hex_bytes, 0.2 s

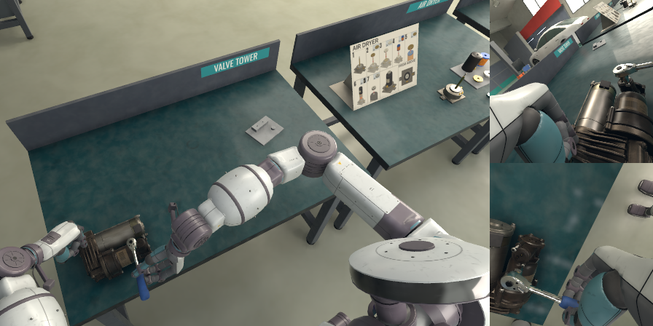R -253 1011 314, -87 34 -36, 37 93 -1, 12, tips 20 42 152, 32 72 153, 11 76 153. L -462 1038 410, 6 98 19, -34 20 -92, 0, tips 30 -55 100, 25 -63 154, 8 -54 93. Base. Camera 1134, 4 81 58, 100 -5 0

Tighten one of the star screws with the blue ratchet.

8067B08D9854A108C5FFF800800800800800800800800800800800800800800800FFF800800800800800800800800800800800800
